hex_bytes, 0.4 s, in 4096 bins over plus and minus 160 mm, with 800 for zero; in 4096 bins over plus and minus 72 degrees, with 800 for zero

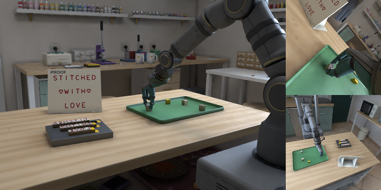R 26 279 1042, 0 100 -1, -58 1 82, 8, tips 12 25 105, 13 54 106, 5 36 62. Base. Camera 307, 0 22 97, 100 -1 0

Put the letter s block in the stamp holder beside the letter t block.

8457E75FF8007FF80EFFF80C89C7CC8177687C78018027C9800800800
